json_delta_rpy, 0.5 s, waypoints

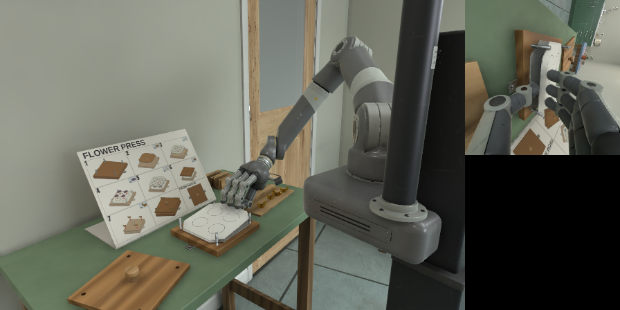R 453 144 859, -20 84 -50, -15 48 87, 12, tips 0 -19 176, 30 16 178, 0 17 178, -30 16 178. Base. Camera -293 671 1279, 79 -55 -27, -58 -81 -3

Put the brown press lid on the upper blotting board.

{"arm": {"position": {"x": 6.1, "y": -22.3, "z": 25.0}, "thumb": {"thumb_x": 0.0, "thumb_y": 0.3, "thumb_z": -0.1}, "index": {"index_x": 0.0, "index_y": 0.2, "index_z": 0.0}, "middle": {"middle_x": 0.0, "middle_y": 0.1, "middle_z": 0.0}, "ring": {"ring_x": 0.0, "ring_y": -0.2, "ring_z": 0.0}}, "base": {"forward": -0.1, "left": 0.0, "turn_left": 0.0}}
